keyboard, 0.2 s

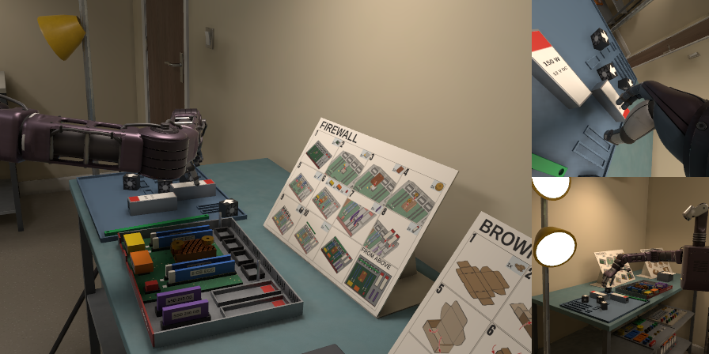R -170 469 1253, 28 95 12, -41 1 91, 48, tips 13 9 105, 20 70 105, 5 70 105, -8 33 56, -18 33 50. Base. Camera 554, 1 34 94, 100 -4 0

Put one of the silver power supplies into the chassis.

> a4 f8 w37
